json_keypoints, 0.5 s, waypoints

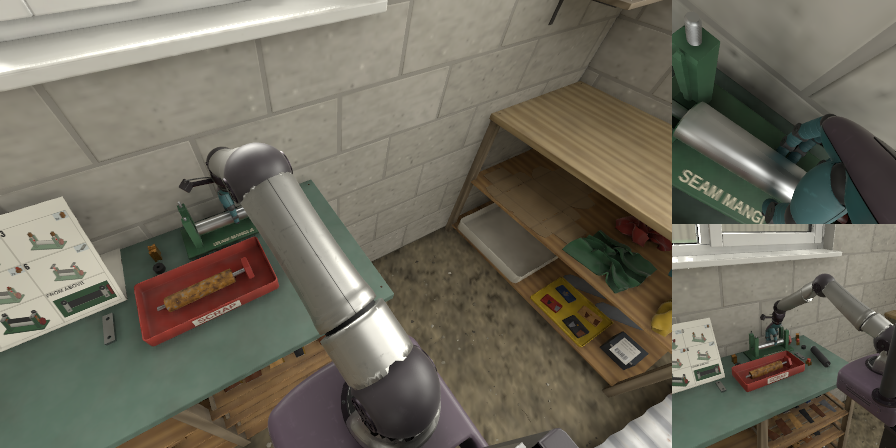R 722 89 55, -31 1 -95, 95 2 -31, 44, tips 14 18 124, 24 77 126, 6 77 126, -11 43 56, -22 42 51. Base. Camera 11 118 803, 55 -30 -78, -47 -88 0
{"arm": {"points": [759.2, 87.8, 169.2, 691.4, 88.5, 65.3, 751.8, 89.4, 45.3], "thumb": [14.5, 18.1, 124.2], "index": [23.6, 76.7, 125.6], "middle": [5.8, 76.8, 125.6], "ring": [-10.5, 43.2, 55.9], "little": [-22.3, 41.9, 51.1]}, "base": [0.0, 0.0, 0.000]}

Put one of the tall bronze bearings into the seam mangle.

{"arm": {"points": [761.6, 75.8, 280.7, 689.7, 75.0, 177.9, 759.3, 77.0, 155.3], "thumb": [15.4, 12.9, 124.2], "index": [23.6, 80.7, 125.6], "middle": [5.8, 80.8, 125.6], "ring": [-9.9, 40.6, 65.4], "little": [-21.4, 39.2, 60.0]}}
